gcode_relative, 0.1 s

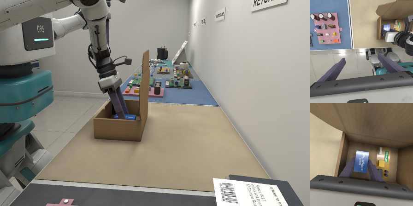R 399 76 22, 34 -4 -94, -10 -100 0, 49. L 292 290 271, 0 0 -100, 0 -100 0, 128. Base. Camera 470 -753 332, 5 96 -29, 100 -4 4

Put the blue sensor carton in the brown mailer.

T1 G91 G1 X0.0 Y0.0 Z0.0 A0.0 B0.0 C0.0 S60.1
